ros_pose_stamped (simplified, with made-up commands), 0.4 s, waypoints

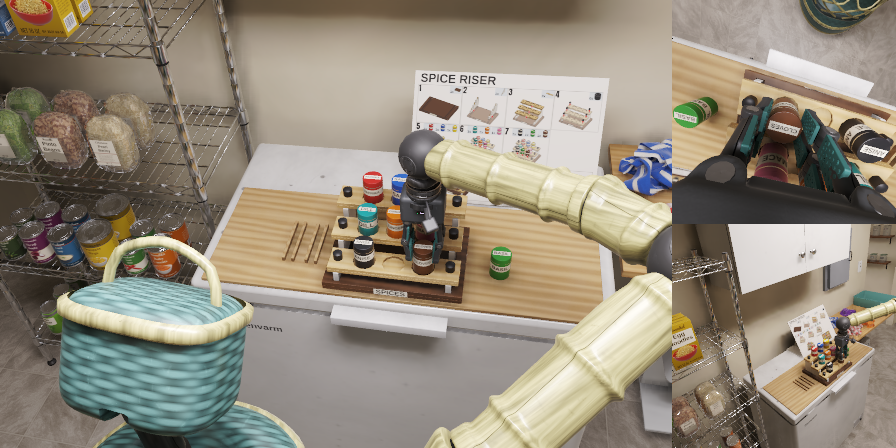R 661 -263 125, 1 -1 -100, 11 99 -1, 39. Camera -277 -271 1077, 72 14 -68, 11 -99 -8
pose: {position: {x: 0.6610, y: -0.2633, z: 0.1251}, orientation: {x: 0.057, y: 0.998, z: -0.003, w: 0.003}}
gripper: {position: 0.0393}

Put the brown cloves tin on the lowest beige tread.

pose: {position: {x: 0.6609, y: -0.2625, z: 0.1182}, orientation: {x: 0.057, y: 0.998, z: -0.003, w: 0.003}}
gripper: {position: 0.0355}
